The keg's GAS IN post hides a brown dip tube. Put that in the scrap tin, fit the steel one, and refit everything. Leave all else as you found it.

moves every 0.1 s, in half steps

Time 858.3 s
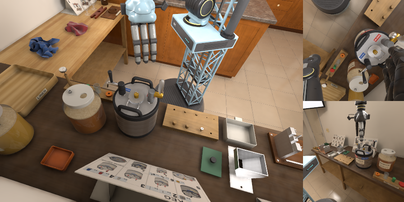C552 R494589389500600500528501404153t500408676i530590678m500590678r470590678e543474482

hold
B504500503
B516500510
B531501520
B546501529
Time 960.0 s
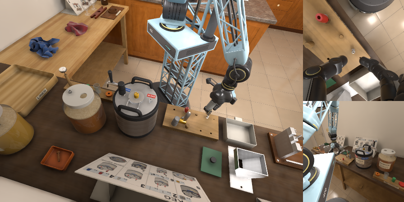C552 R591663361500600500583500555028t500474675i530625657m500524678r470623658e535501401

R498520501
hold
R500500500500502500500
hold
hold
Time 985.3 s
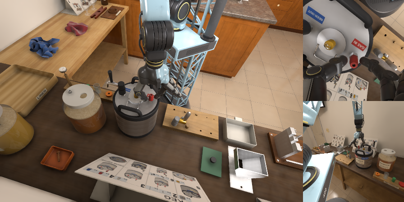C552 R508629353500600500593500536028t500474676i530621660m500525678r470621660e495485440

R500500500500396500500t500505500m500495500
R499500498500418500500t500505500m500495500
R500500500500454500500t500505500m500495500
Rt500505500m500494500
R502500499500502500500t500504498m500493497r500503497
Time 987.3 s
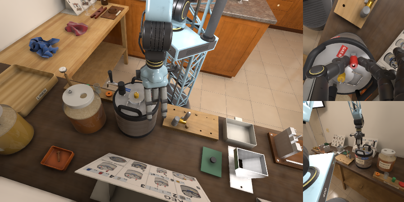C552 R508629353501600500515500401015t500480675i530600674m500518678r470602673e514480436

Rt500499500m500501500r500501500
R498500501500498500500
R498500501t500500499m500500499
Rt500499499m500501499
R498500501501498502500t500496500i500501499m500504500r500502499
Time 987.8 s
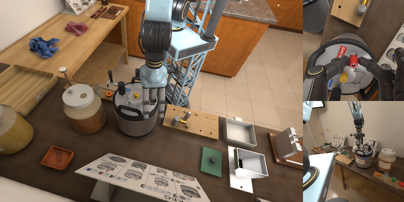C552 R508629353501600500510500400020t500478675i530603673m500521678r470603673e515480436

Rt500495500i500511493m500505500r500510493
R501500502500498500500i500516489r500514490
Ri500517488m500502500r500511492
Rr500511491
R500498500500494500500i500507494r500509492
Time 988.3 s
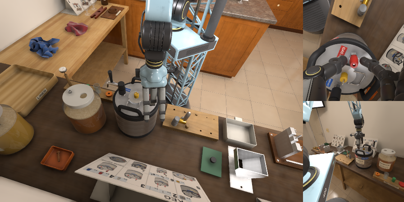C552 R508629353500600500511500401029t500473676i530619662m500525678r470616664e515480436

R500500500500460500500i500504496
R500500500500424500500r500505496
R500500500500402500500i500502498
R500500500500398500500
R500500500500396500500
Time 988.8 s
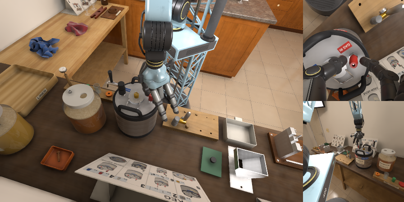C552 R508629353500600500566500425029t500473675i530624657m500525678r470625657e509481437

R498500501500396500500
R498500501500398500500
R500500500500398500500
R500500500500398500500
R499498498500398500500
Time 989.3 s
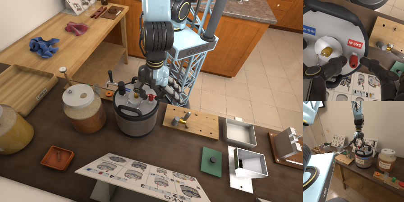C552 R508629353500600501600500497029t500473675i530625657m500525678r470625657e498484439

R500500500499398498500t500501500m500499500
R498500501499396498500t500504500m500495500
R498500501500400500500t500508500m500492500
R498500501498428501500t500501500m500499500
R502500499500464500500t500506498i500497503m500491497r500497502e490504502
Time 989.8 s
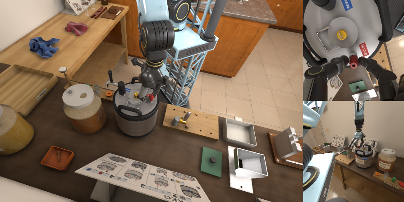C552 R508629353500600500562500578020t500478676i530625657m500521678r470625657e487488441

R500500500500492500500t500510496i500493506m500483493r500494505
R502500499500510500500t500516494i500493506m500475489r500493506
R500500500500546500500i500492506r500492506
R500498500500582500500t500514495i500492506m500476490r500492506
R502498499500602500500i500492506r500492506
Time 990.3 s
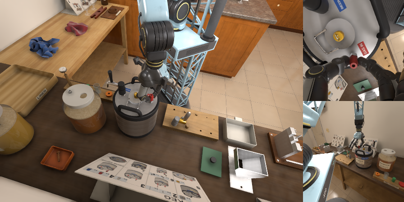C552 R508629353500600500573500568015t500480674i530616664m500518677r470616664e491486440

R500498500500604500500i500492505r500492505
R500500500500602500500i500492505r500492505
R500500500500602500500i500492505r500492505
R500500500500602500500i500492505r500492505
R500500500500602500500i500493504r500492504
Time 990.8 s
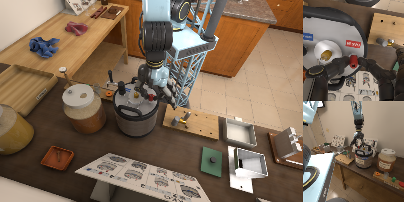C552 R508629353500600500597500475015t500480675i530603673m500518677r470603672e503482438

R500500500500602500500
R500500500502602499500
R500500500502602499500i500498500r500496501
R500500500500602500500
R498500501501600502500t500512496i500499500m500480492r500498501
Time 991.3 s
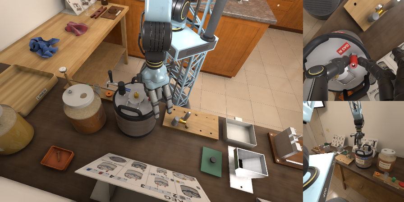C552 R508629353501600500541500409015t500480675i530597675m500518677r470595676e512480437

R498500501501574502500t500505498i500501500m500492497r500501500
R498500501500538500500t500499500m500499500r500503499
Rm500501500r500502499
R498500501500494500500t500499500
R500500500500462500500m500500499
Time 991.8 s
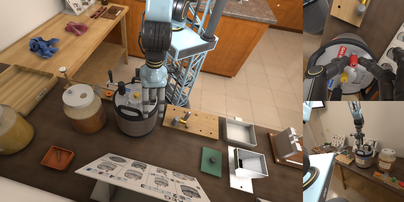C552 R508629353500600500509500400018t500479675i530598675m500520678r470597675e515480436

R500500500500424500500t500498500m500501500
R498500501500402500500t500497500m500503500
R500500500500396500500
R500500500500398500500
R500500500500398500500t500498500i500513493m500502500r500513493
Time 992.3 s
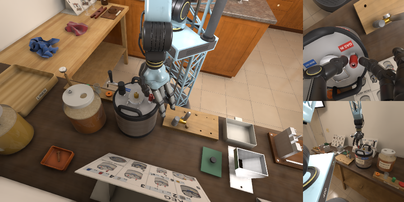C552 R508629353500600500576500436024t500475675i530598675m500523677r470597675e508481437

R500500500500398500500i500516490r500517490
R500500500500398500500t500498501i500516490r500516490
R498500501500398500500i500512491m500501501r500514490
R498498501500398500500i500511491r500510492
R498500501500398500500t500501500i500508493r500510493
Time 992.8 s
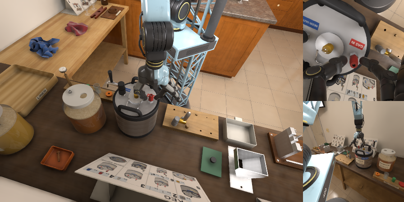C552 R508629353500600501598500520029t500473676i530618663m500525678r470619661e497484439

R500500500499396498500t500504500m500496500
R500500500499396498500t500505500m500494500
R500500500498420501500t500505500
R500500500498456501500t500505500m500494500
R502500499500488500500t500505500i500501499m500499500
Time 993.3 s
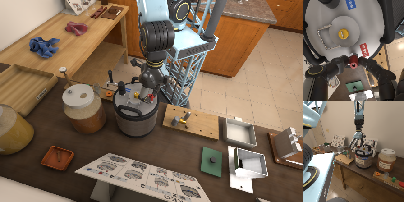C552 R508629353499600500559500580018t500478676i530624658m500520679r470625657e487488441

R500500500500506500500t500501500m500497499
R500500500500538500500t500507497i500498501m500487495r500496504
R501500502500574500500t500512495i500495504m500477490r500493506
R500500500500598500500t500516493i500492506m500473488r500493506
R500500500500604500500i500493505r500492506
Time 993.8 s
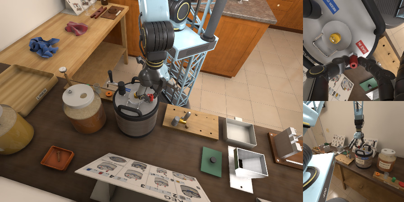C552 R508629353500600500587500549014t500480675i530615665m500518678r470619662e493486440

R500500500500604500500t500516493i500495503m500474488r500492506
R500500500500604500500i500499501r500492506
R500500500500604500500i500501499r500492505
R500498500500602500500r500492505
R500498500502602499500r500493504
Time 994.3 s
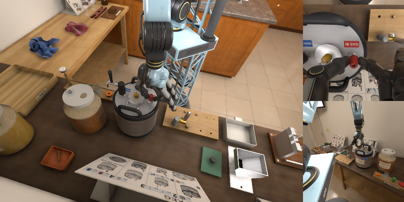C552 R508629353500600500592500461014t500481675i530605672m500518678r470607670e504482438

R500500500502602499500i500503498r500492504
R500500500500602500500
R500500500500602500500r500494503
R500500500500602500500t500515494i500505497m500475489r500494503
R500500500500580500500t500507498i500502499m500488496r500498501
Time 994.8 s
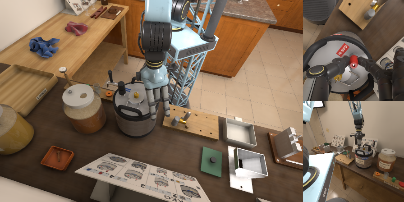C552 R508629353501600500536500407014t500481675i530604673m500518678r470599674e513480436

R500498500501546502500t500500499i500499501m500500501r500503499
R500500500501514502500t500499500m500501500r500504498
R500500500500496500500
R500500500500468500500t500500499m500501499
R498500501500432500500t500499500i500504497m500502500r500504498
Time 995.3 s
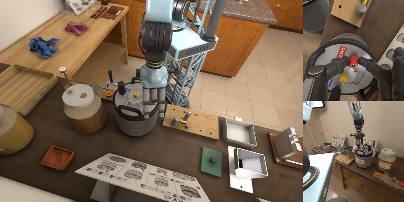C552 R508629353500600500515500401019t500478675i530602674m500520678r470600674e515480436

R498500501500406500500t500495500i500507496m500505500r500506497
R498500501500398500500t500494500i500512492m500505500r500514491
R500500500500396500500t500494500i500518487r500515490
R500500500500396500500t500498500i500513491r500515489
R500500500500398500500r500511492
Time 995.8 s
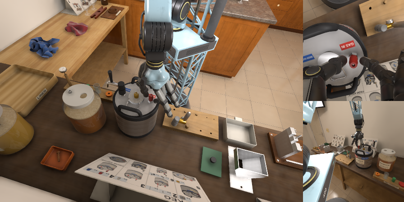C552 R508629353500600500585500448030t500472675i530614666m500525678r470617663e506482438

R498500501500398500500i500505496r500507494
R500500500500398500500i500506494
R498500501500398500500i500507494r500502498
R500500500499398498500t500499500
R498500501499396498500t500503500m500496500
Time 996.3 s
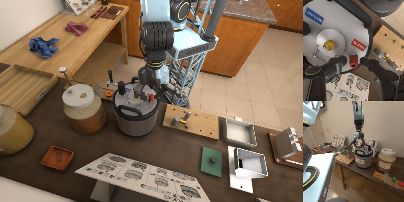C552 R508629353500600501597500525030t500473675i530623658m500525678r470624658e495485439

R498500501500396500500t500506500m500493500
R500500500498416501500t500510500m500495500
R502500499500456500500t500504500m500495500
R500500500500488500500t500504500m500499500
Rt500502499m500493498
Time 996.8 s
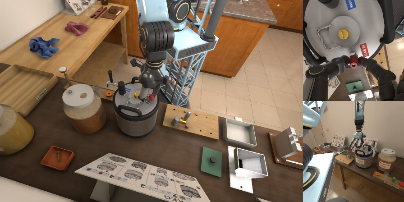C552 R508629353500600500561500579018t500479676i530625657m500520678r470624657e487488441

Rt500509497i500496503m500484494r500494505
R500500500500508500500t500514494i500492506m500475489r500493506
R500500500500540500500t500516493i500492506m500475488r500492506
R502500499500578500500t500516493i500492506m500474488r500492506
R502498499500600500500t500516494i500492506r500492506
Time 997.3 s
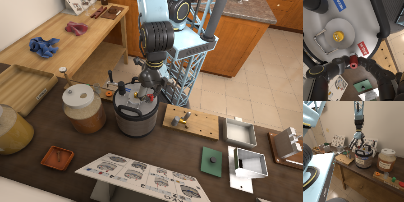C552 R508629353500600500580500561014t500480675i530616664m500518677r470616664e491487440

R502498499500602500500i500492505r500492505
R502498499500602500500i500492505m500475489r500492505
R502498499500602500500i500492505r500492505
R502500499500602500500i500492505r500492505
R500500500500602500500i500492505r500492505
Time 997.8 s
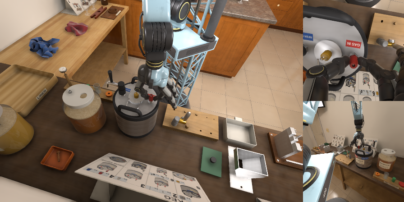C552 R508629353500600500597500476014t500480675i530604672m500518677r470604672e502483438

R500498500500604500500i500492504r500493504
R500500500500604500500
R500500500500602500500
R500500500500602500500i500497501
R500500500502600499500t500514495i500498501m500478491
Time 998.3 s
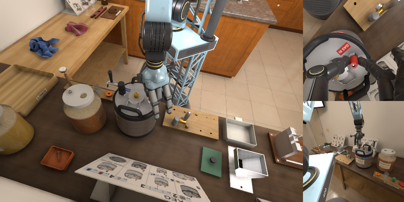C552 R508629353500600500541500409014t500480675i530596676m500518677r470597676e512480436

R500500500502574499500t500506498i500500501m500491497
R500500500500538500500t500499500i500501499m500500501
R498500501500508500500i500501499m500501500
R498500501500492500500
R500500500500462500500t500499500m500500499
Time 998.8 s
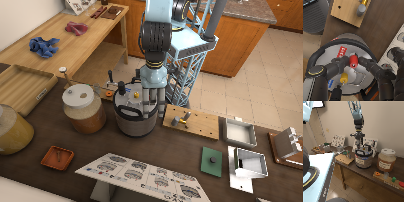C552 R508629353501600500508500400018t500478676i530596676m500520678r470597676e515480436

R500500500500426500500t500498499m500502499
R500500500500402500500t500495500i500507497m500505500r500507496
R498500501500396500500t500495500i500517490m500506500r500516491
R500500500498398501500i500520488m500504500r500516490
R500500500498398501500i500518488r500515490
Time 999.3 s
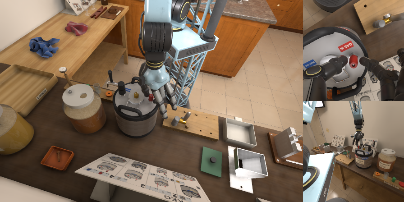C552 R508629353500600500576500436028t500474676i530610668m500525678r470610669e507481437

R500500500500398500500i500513491r500510492
R498500501500398500500i500508494r500510491
R498500501500398500500i500504496r500505495
R500498500500398500500i500502498r500507494
R500500500500398500500
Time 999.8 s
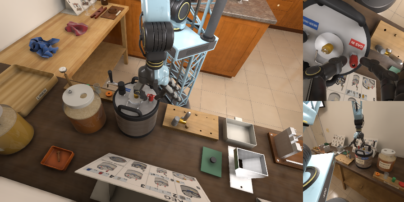C552 R508629353500600500599500511030t500473676i530622659m500525678r470618663e497484439

R500500500500396500500t500504500m500497500
R500500500499396498500t500507500m500493500
R500500500499420498500t500510500m500490500
R500500500500458500500t500503499m500496499r500499500
Rt500507497i500499500m500488495r500497503
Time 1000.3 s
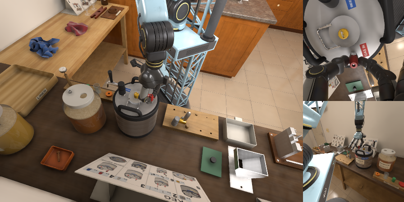C552 R508629353500600500560500580018t500479676i530622660m500520678r470624658e486488441

R502500499500504500500t500513495i500496503m500479491r500494505
R500500500500536500500t500516494i500493505m500476490r500492506
R500500500500576500500i500494504r500492506
R500500500500600500500t500515494i500496502m500476490r500492506
R500500500500604500500i500499500r500492505
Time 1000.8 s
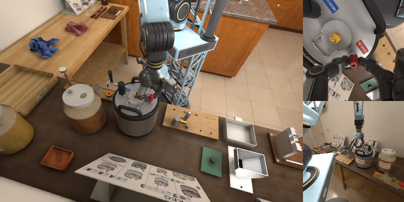C552 R508629353500600500587500549015t500480675i530607671m500518677r470614665e492486440

R500498500500604500500i500502499r500492505
R501500502500604500500r500492505
R500500500500602500500i500504497r500492505
R500500500500602500500r500492505
R500500500502602499500i500501499r500492504
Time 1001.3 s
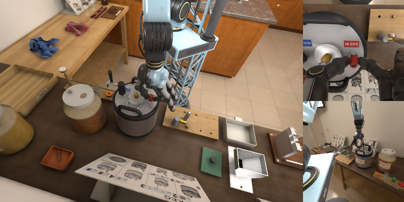C552 R508629353500600500595500470015t500480675i530606672m500518677r470603672e504482438

R501500502502602499500
R500500500500602500500
R500500500501602502500r500497501
R501500502500602500500i500506496m500478490
R500500500500580500500t500507497i500502499m500489496r500499500
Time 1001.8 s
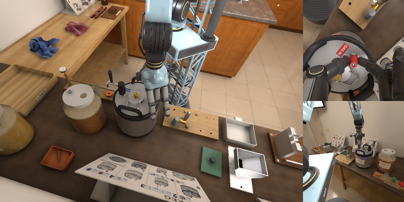C552 R508629353500600500528500404015t500480675i530603673m500518677r470595676e513480436

R500500500500546500500t500500499i500501500m500500501r500502499
R500500500t500499500m500501500
R500500500500498500500
R501500502500468500500t500499500i500499501m500501499
R500500500500432500500t500498500i500501499m500501500r500504498
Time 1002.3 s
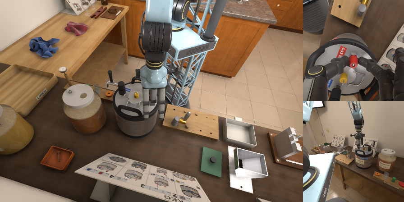C552 R508629353500600500515500401019t500478675i530604673m500520677r470597675e514480436

R500500500500406500500t500496500m500504500
R500500500500396500500t500497500i500502499m500503500r500503499
R500500500500396500500i500506496r500506497
R498500501500398500500t500498500i500512492m500501500r500513492
R498500501500398500500i500508494m500501501r500518488
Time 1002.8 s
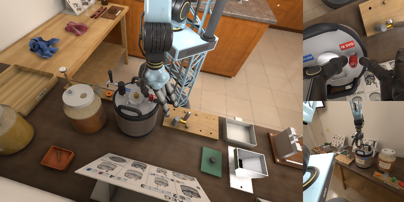C552 R508629353500600500580500440025t500475675i530607671m500523677r470603672e506482437

R500500500500398500500i500515488m500502501r500517488
R500500500500398500500i500510492r500512491
R500500500500398500500i500509492r500507495
R500500500499398498500t500499501i500505495m500499500r500504496
R500500500499396498500t500503501i500503497m500496500r500502498e458514508
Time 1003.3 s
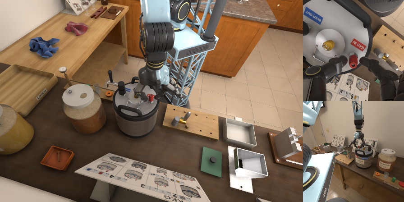C552 R508629353500600501597500525028t500473675i530622659m500525678r470624658e495485439

R498500501498394501500t500506500m500495500
R500500500498414501500t500505500m500495500
R500500500500450500500t500505500m500495500
Rt500505500m500495500
R500500500500502500500t500501500m500498500
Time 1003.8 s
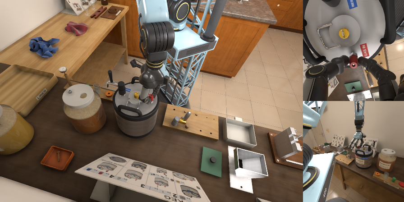C552 R508629353500600500559500581018t500479676i530625657m500520679r470624657e487488440

R500500500500530500500t500506498i500497503m500489496r500497503
R500500500500568500500t500512495i500493506m500479491r500494505
R500500500500596500500t500517492i500493506m500473487r500493506
R501498502500604500500t500516493i500492506m500474488r500492506
R500498500500604500500t500516493i500492506m500474488r500492506
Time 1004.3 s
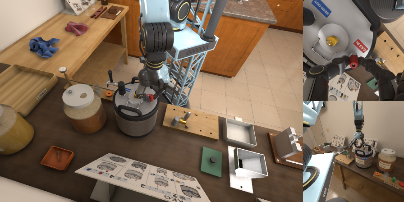C552 R508630353500600500593500536015t500480675i530618663m500518678r470618663e495485439

R500498500500602500500i500492506r500492506
R500498500500602500500i500492505r500492505
R501498502500602500500i500492505r500492505
R500498500500602500500i500492505r500492505
R500498500500602500500i500492505r500492505
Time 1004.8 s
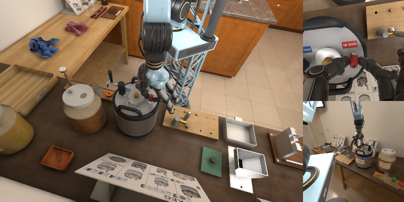C552 R508630353500600500586500449014t500480675i530606671m500518678r470606671e506482437

R500498500500604500500i500492505r500492504
R501498502502604499500i500494503r500493503
R501498502502602499500
R500498500500586500500t500509497i500500499m500485495r500499501
R500498500501552502500t500501500i500503499m500498500r500503499
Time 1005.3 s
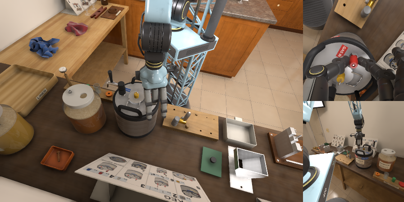C552 R508630353501600500516500401015t500480675i530597675m500518678r470597675e515480436

Rt500499500i500503499m500501500
R500500500500500500500
R501500502500494500500t500500499m500500499
Rt500499499m500501499
Rt500496500m500504500
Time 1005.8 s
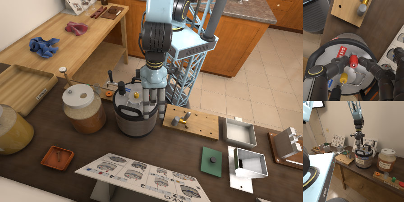C552 R508629353500600500510500401019t500478675i530600674m500520678r470599674e516480435

Rt500494500i500512493m500505500r500513493
Ri500515491r500516490
R500500500500494500500t500497500i500513491r500519487
R500500500500464500500i500507494r500513490
R498500501500426500500i500505496r500509492
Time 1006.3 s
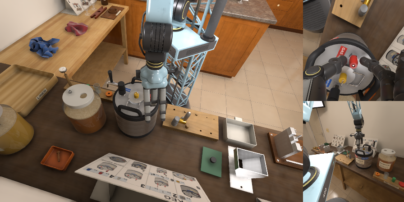C552 R508629353500600500513500401029t500473675i530613667m500525678r470617663e515480435

R498500501500402500500r500505496
R498500501500398500500i500507494
R500500500500398500500i500505496r500502498
R500500500499398498500i500505496
R500498500499398498500
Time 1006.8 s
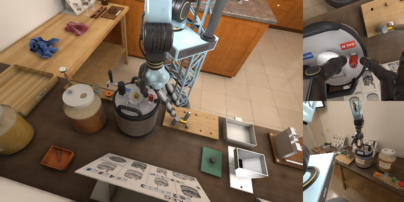C552 R508630353500600501583500444030t500473676i530615665m500525678r470624657e506482437

R500500500500398500500i500505496
R500500500500398500500i500505496
R500500500500398500500i500505496
R498500501500398500500t500501500i500505496m500499500
R500500500498396501500t500504500m500495500
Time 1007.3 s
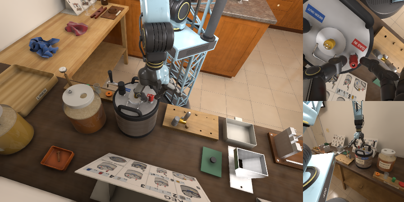C552 R508629353500600501592500539030t500473676i530623659m500525678r470624657e495485439

R500500500499396498500t500508500m500492500
R500500500499424498500t500509500m500495500
R498500501500462500500t500504500m500495500
Rm500499500
R502500499500506500500t500504499i500501499m500491497r500498502
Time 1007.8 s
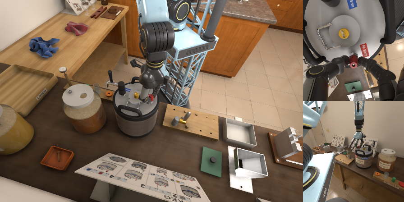C552 R508629353500600500559500581018t500479676i530623659m500520679r470624657e487488440

R500500500500540500500t500511496i500497502m500482493r500494505
R500500500500578500500t500517493i500493505m500474488r500493506
R502500499500602500500i500492507m500474488r500492506
R500500500500606500500t500516493i500494504m500474488r500492506
R500498500500604500500i500497502r500492506
